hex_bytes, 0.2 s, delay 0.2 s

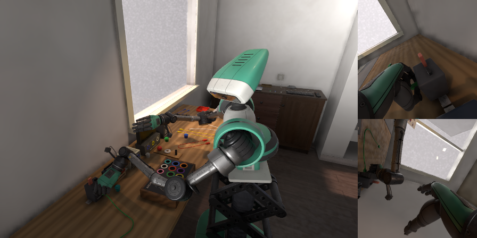R -224 468 916, -97 13 -18, 12 -35 -93, 96, tips 15 -12 123, 21 106 124, 4 106 125, -13 107 122, -28 104 102. L -372 710 706, -29 96 -6, 43 18 88, 1, tips 16 -36 106, 18 -59 109, 6 -45 62, -10 -43 56, -22 -42 51. Base. Camera 746, 0 41 91, 100 0 0

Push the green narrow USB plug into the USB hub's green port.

8008008008008008000008008008008008008008008008008008008008008008007EC7F57FC800800800FFF7C88D689A7BC7338C18008008008008008008008008008037FF7FD
